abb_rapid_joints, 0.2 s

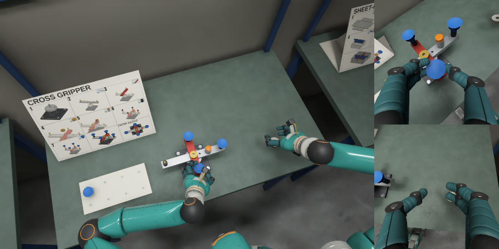R joints 128 98 -123 133 -116 47 -25, 466 -301 171, 62 8 -78, 13 -99 0, 36, tips 0 -27 146, 12 26 146, -12 26 147. L joints 73 43 -60 134 -145 85 -38, 436 0 130, 64 -35 -68, -63 -74 -21, 27, tips 0 22 146, 12 -21 146, -12 -22 147. Torso joints 476. Base. Camera 198 133 1108, 39 -13 -91, -30 -95 1
T_ROB_R: MoveAbsJ [128.3,97.6,-123.4,133.2,-116.4,46.6,-25.2], vmax, fine, tool0;
T_ROB_R: g_MoveTo 36.4;
T_ROB_R: Set_thumb [0.0,-27.3,145.7];
T_ROB_R: Set_index [11.5,26.3,146.5];
T_ROB_R: Set_middle [-11.5,26.0,146.6];
T_ROB_L: MoveAbsJ [72.5,43.3,-60.2,133.7,-144.9,85.5,-37.6], vmax, fine, tool0;
T_ROB_L: g_MoveTo 26.6;
T_ROB_L: Set_thumb [0.0,22.1,145.9];
T_ROB_L: Set_index [11.5,-21.3,146.0];
T_ROB_L: Set_middle [-11.5,-21.8,147.1];
Set_torso [476.0];
Set_base [0.0,0.0,0.0];

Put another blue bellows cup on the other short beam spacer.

T_ROB_R: g_MoveTo 36.6;
T_ROB_R: Set_index [11.5,26.0,146.4];
T_ROB_R: Set_middle [-11.5,25.9,146.7];
T_ROB_L: MoveAbsJ [72.0,43.3,-60.6,133.5,-145.6,85.1,-37.6], vmax, fine, tool0;
T_ROB_L: g_MoveTo 23.8;
T_ROB_L: Set_thumb [0.0,20.7,145.6];
T_ROB_L: Set_index [11.5,-21.4,146.0];
T_ROB_L: Set_middle [-11.5,-19.2,146.1];
Set_base [0.0,-0.1,0.0];
